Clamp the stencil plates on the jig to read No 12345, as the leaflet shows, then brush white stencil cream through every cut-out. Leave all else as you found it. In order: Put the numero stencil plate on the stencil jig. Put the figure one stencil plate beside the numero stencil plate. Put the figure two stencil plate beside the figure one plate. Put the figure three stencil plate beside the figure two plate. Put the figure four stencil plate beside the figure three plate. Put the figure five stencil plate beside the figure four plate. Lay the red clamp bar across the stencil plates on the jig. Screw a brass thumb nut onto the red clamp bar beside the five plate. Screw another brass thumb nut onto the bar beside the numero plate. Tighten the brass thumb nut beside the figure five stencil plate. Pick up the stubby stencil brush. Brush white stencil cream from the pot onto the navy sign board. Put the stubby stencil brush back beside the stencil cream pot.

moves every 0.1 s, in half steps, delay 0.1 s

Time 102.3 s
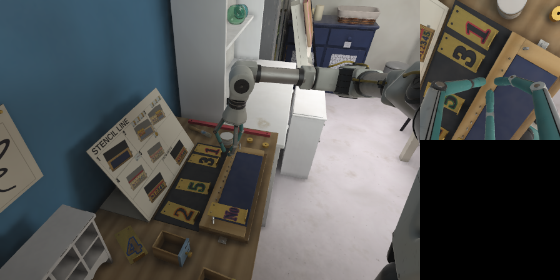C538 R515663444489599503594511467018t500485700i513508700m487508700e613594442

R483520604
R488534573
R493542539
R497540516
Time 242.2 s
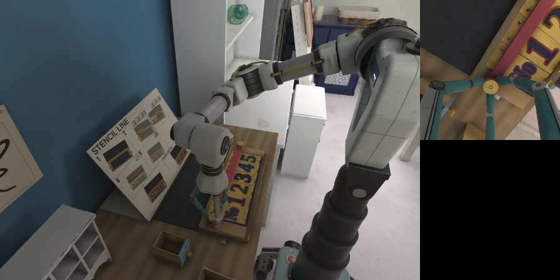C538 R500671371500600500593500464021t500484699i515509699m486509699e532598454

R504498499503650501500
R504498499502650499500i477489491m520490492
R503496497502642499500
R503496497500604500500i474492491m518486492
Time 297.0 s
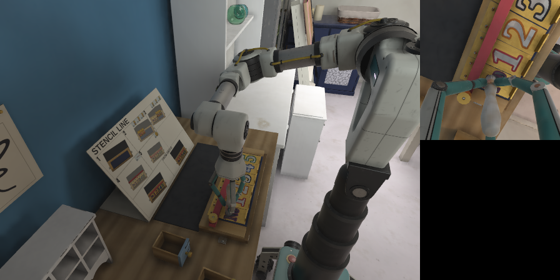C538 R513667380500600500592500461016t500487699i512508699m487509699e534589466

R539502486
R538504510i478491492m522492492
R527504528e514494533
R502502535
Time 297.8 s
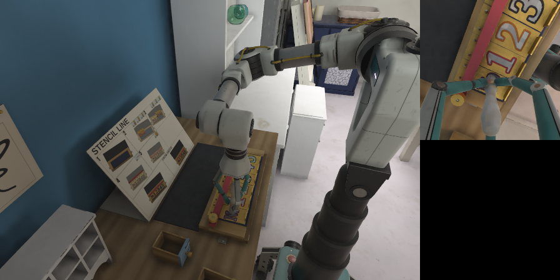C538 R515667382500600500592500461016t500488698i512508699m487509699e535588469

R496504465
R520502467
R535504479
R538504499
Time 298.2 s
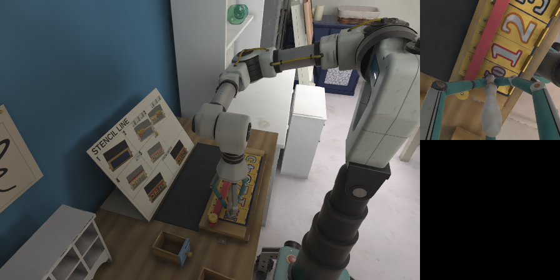C538 R514667378500600500592500461016t500487699i512508699m487509699e533589465

R532504516
R520504518
hold
hold
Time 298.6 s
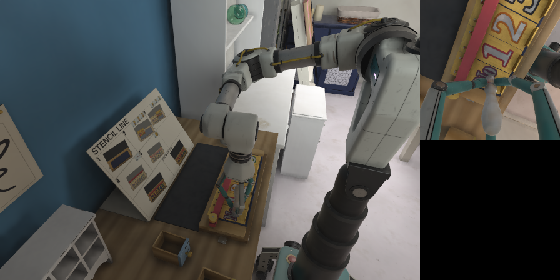C538 R518667379499600499592500461016t500488698i512508699m487509699e534589466

hold
hold
R503484503
R503464503
R500440513500496500500
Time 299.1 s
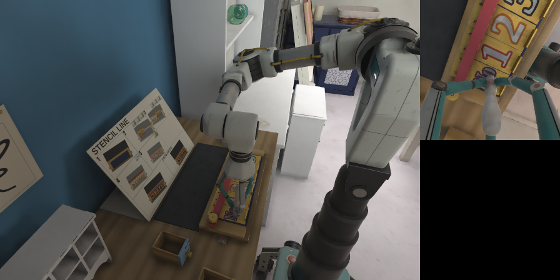C538 R518667379500600500592500461016t500488699i512508699m487509699e534589467

R498428529500488500500
R490442565502476499500
R484466602502464499500
R480486627502456499500
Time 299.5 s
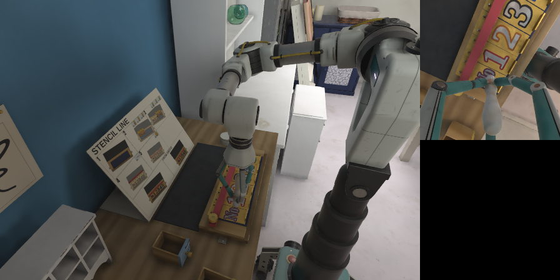C538 R518657384499600500594500466016t500488698i512508699m487509699e535584471

R478494638500452500500
R478496642500450500500
R478496642500450500500
R478498642502450499500
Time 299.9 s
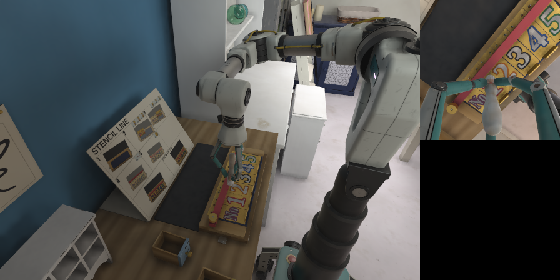C538 R514656405500600500600500491016t500488698i512508699m487509699e545579489

R477498641502450499500
R477498641502450499500i477492491m521491492
R477498641502450499500
R478498642503450501500
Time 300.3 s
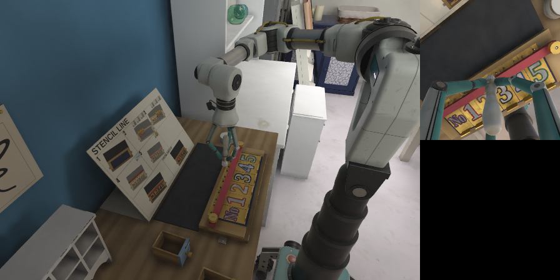C538 R511656428500600500598500518016t500488698i512508699m487509699e559575502

R478498642501450502500
R477498641501448502500e577478546
R478498642500448500500
R477498641503450501500
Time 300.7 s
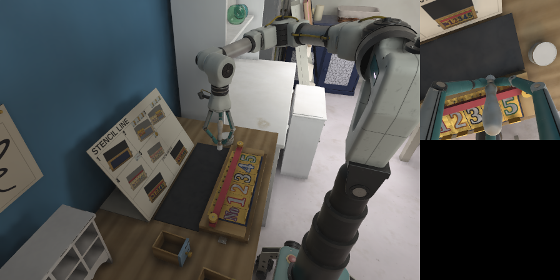C538 R507656452500600500589500545016t500488698i512508699m487509699e572572511

R478496642503450501500
R478496642503450501500
R478500638502452499500
R483518611500460500500
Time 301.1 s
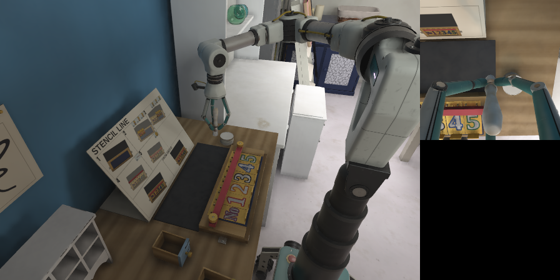C538 R503656475500600500573500568016t500488698i512508699m487509699e581570516

R488538577500472500500
R496560540501484502500
R498572518503492501500
R501568502
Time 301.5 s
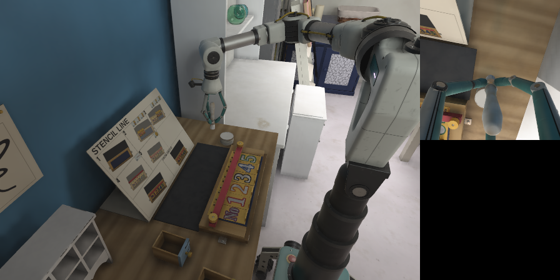C538 R500661491500600499560500580016t500488698i512508699m487509699e584571517

R499554498
R500532496
hold
R501504497
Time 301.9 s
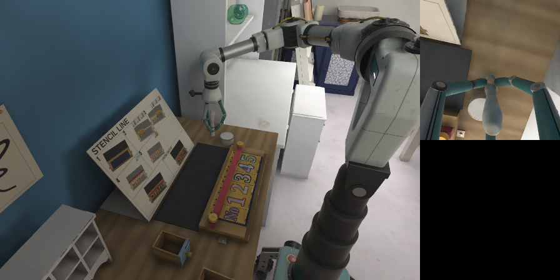C538 R500671491500600500558500581016t500488698i512508699m487509699e583575516

hold
hold
hold
R501508497t500508498i479493493m518492494
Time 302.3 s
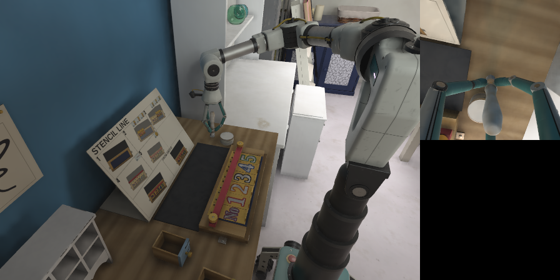C538 R500672491500600500559500581016t500488698i512508699m487509699e583576516

R501518497498500501500t500506498i481494493m517492494
R500520496t500505498i482495494m516493495
R501516497t500504499i487496496m512495497
R501506497500500500500t500501500i496499499m504499499
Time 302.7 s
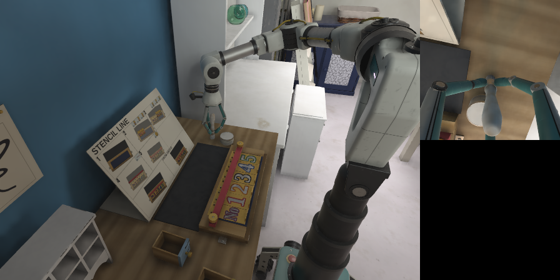C538 R500675491500600500559501581016t500487699i512509699m486509699e583577516

Rt500499500i501500500m500501500
Ri501501500m499501500
Rt500499500i501501500m499501500
hold
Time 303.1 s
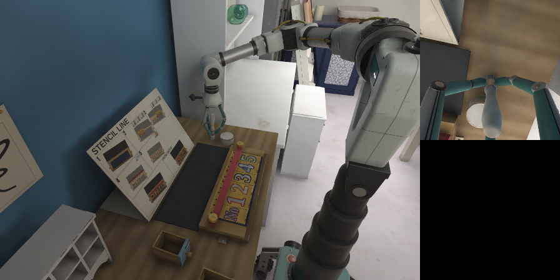C538 R500675491500600500559501581020t500486699i514509699m485510700e583577515

R501494497
R501484497
R499472498
R491470503
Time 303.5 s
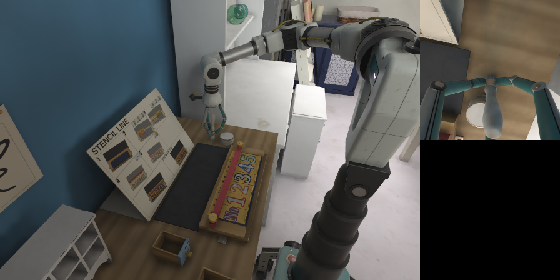C538 R500674491500600500559501581021t500485699i514510700m484510700e583577515

R481476511
R475494518
R472508521
R474520522
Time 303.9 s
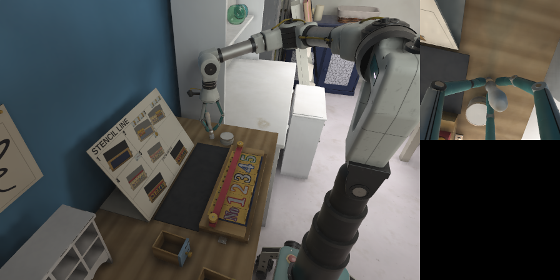C538 R497672493500600499559501581021t500485699i514510700m484510700e582576515

R477524519t500498500i501501500m499501500e474508488
R481524518
R483524517t500498499i502501499m499501499
R483522513t500496500i503501499m497501499
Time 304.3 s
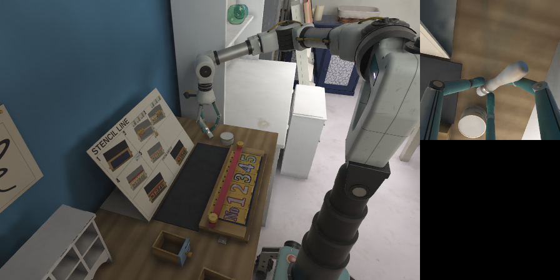C538 R494676497500600499559500581025t500483699i516511700m483512700e578577513

R485524512t500496500i503500499
R487524511t500493501i505501500m495501500
R488522509
R492516503i503502501
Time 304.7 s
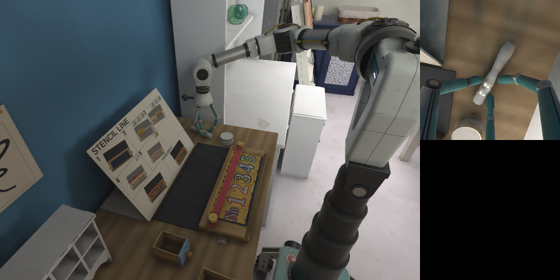C538 R491680499500600499559501581036t500476699i521512699m478513699e576579512

R496508501
hold
hold
hold
R501480497t500495500i505502500m496503501
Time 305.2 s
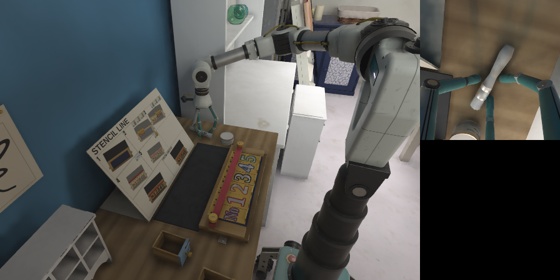C538 R490682500500600499559501581040t500474700i523514700m477513699e574581511

R501458497
R501426497t500496500
R501406497m499500500
R501396497
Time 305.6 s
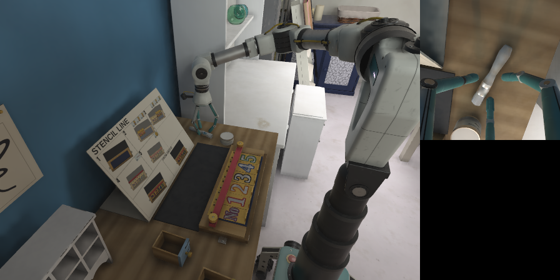C538 R490677500500600500559501581049t500469700i527515700m474516700e575578512

R501398497
R501414497
R501436497
R501462497
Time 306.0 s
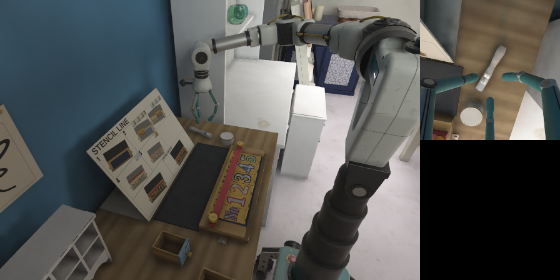C538 R490661500499600500559501581050t500469700i528516700m473515700e577572514

hold
hold
R501496497
hold
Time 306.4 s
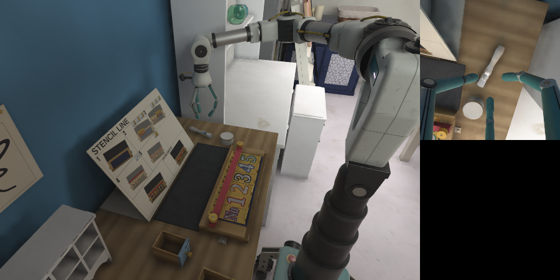C538 R490657500500600500559501581050t500469700i528516700m473515700e578570514

hold
hold
hold
hold
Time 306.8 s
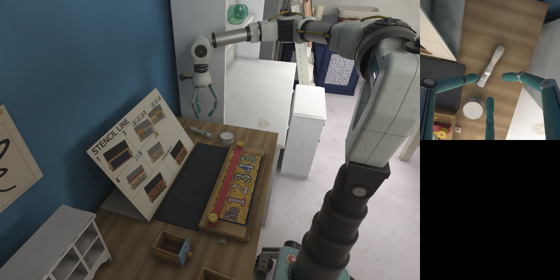C538 R490657500500600500559501581050t500469700i528516700m473515700e577570514

hold
hold
hold
hold
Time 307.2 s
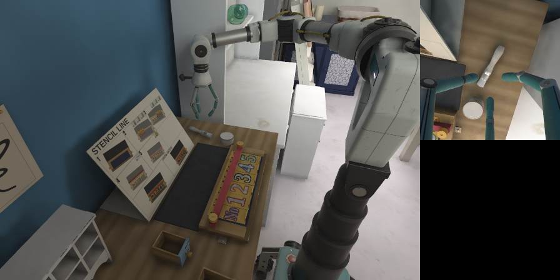C538 R490657500500600500559501581050t500469700i528516700m473515700e577570514

done
